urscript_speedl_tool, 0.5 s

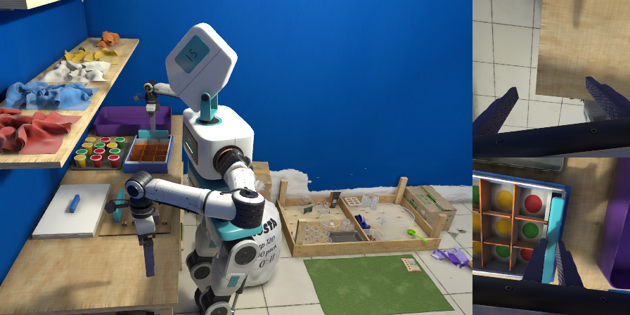R -441 855 1900, -1 100 0, -7 0 100, 19. L -237 794 822, 0 100 0, -37 0 93, 128. Base. Camera 956, 2 47 88, 100 -5 0

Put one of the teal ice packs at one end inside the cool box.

speedl(in_tool([0.000, -0.002, 0.051, 0.00, -0.01, 0.00]), a=5) # right
rq_move(195) # right
speedl(in_tool([0.000, 0.000, 0.000, 0.00, 0.00, 0.00]), a=5) # left
rq_move(0) # left
set_base([0.000, 0.000, 0.000])
